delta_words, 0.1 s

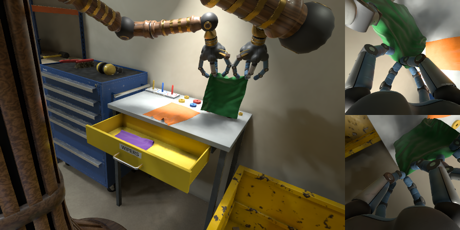R 396 216 1026, 9 92 37, 11 -38 92, 0, tips 0 -2 177, 43 0 179, 0 18 176, -42 0 179. L 254 238 1109, 32 89 32, -20 39 -90, 0, tips 0 4 174, 42 0 179, 0 -15 173, -43 0 179. Base. Camera 1342, 3 41 91, 100 -8 0

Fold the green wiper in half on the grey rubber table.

R right 3 down 8 away 4 tipaway 0t500508495i500500500m500490495r499500501 L right 6 down 8 away 9 tipaway 0t500486489i501500501m500521485r500500500 B500500500
